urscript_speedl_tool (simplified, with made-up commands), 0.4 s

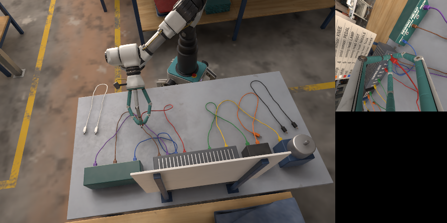R -162 831 413, 10 60 -79, -7 80 60, 8, tips 0 -7 197, 11 5 199, -11 2 199. Base. Camera 1039, -5 87 49, 100 6 0

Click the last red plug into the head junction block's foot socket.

speedl(in_tool([0.201, -0.005, -0.008, 0.02, 0.00, 0.00]), a=5)
rq_move(237)
set_thumb([0.000, 0.000, 0.000])
set_index([0.000, 0.000, 0.000])
set_middle([0.000, 0.000, 0.000])
set_base([0.000, 0.000, 0.000])
